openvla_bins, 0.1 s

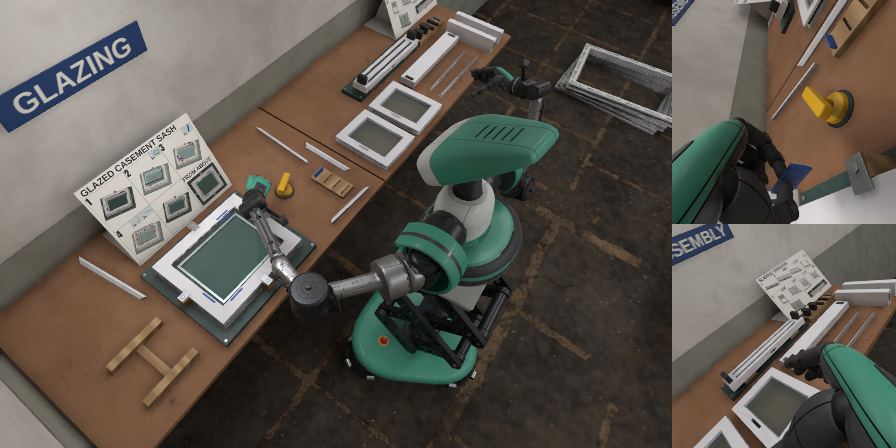R 482 -491 1493, -87 13 48, 18 -82 54, 96, tips 15 -12 123, 21 106 124, 4 106 125, -13 107 122, -28 104 102. L -265 -91 1410, -44 20 87, -38 84 -38, 0, tips 17 -37 106, 19 -52 108, 6 -44 65, -10 -43 57, -22 -41 53. Base. Camera 1263, 5 -54 -84

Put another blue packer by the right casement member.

128 128 128 128 128 128 255 128 128 128 128 128 128 128 128 128 128 128 128 128 128 128 119 134 128 127 134 138 0 128 128 128 128 128 128 128 128 128 128 128 128 128 128 128 128 128 128
